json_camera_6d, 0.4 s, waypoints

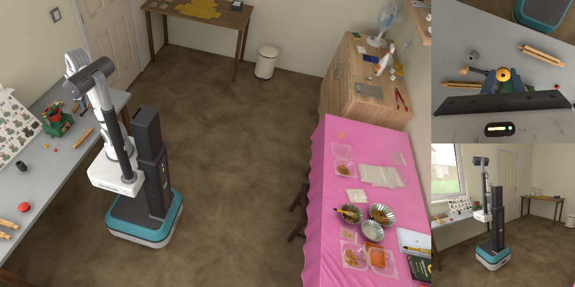R -867 -251 1794, -7 64 76, 12 77 -63, 29. Base. Camera 1441, 7 -64 -77
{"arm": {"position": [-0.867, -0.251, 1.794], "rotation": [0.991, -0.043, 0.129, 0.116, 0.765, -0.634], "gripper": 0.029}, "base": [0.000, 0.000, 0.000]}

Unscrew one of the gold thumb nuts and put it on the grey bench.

{"arm": {"position": [-0.843, -0.190, 1.868], "rotation": [0.966, 0.235, -0.110, -0.250, 0.730, -0.636], "gripper": 0.000}, "base": [0.000, 0.000, 0.000]}
